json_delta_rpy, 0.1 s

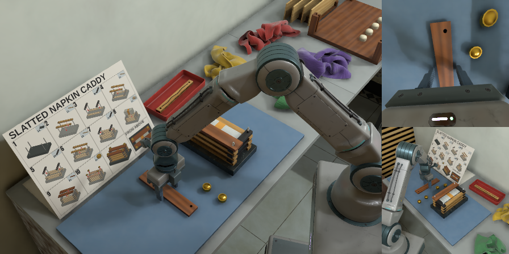R 599 67 31, 1 1 -100, -46 -89 -1, 54. Base. Camera 350 760 1091, 17 -66 -73, -97 -24 0

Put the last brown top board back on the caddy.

{}
